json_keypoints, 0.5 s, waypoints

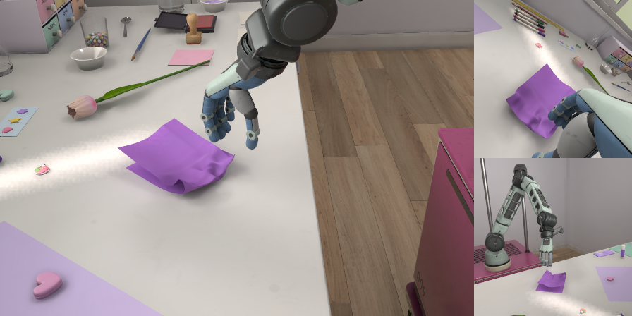R 778 101 814, -7 9 -99, 81 -57 -11, 46, tips 12 10 104, 18 68 105, 3 69 106, -10 69 102, -23 71 91. Camera 732 734 1182, 6 -84 -54, -100 -4 -4
{"arm": {"points": [785.8, 90.4, 933.4, 750.7, 120.2, 817.7, 804.6, 82.1, 810.6], "thumb": [12.4, 9.6, 104.0], "index": [17.7, 68.4, 105.3], "middle": [3.1, 68.9, 105.7], "ring": [-10.0, 68.8, 102.2], "little": [-23.0, 70.7, 91.3]}}

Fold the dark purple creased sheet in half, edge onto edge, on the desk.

{"arm": {"points": [825.3, 75.7, 921.1, 797.8, 101.1, 802.4, 850.0, 60.1, 800.1], "thumb": [12.6, 9.6, 104.1], "index": [17.7, 69.1, 105.4], "middle": [3.0, 69.4, 105.6], "ring": [-10.0, 68.6, 102.2]}}
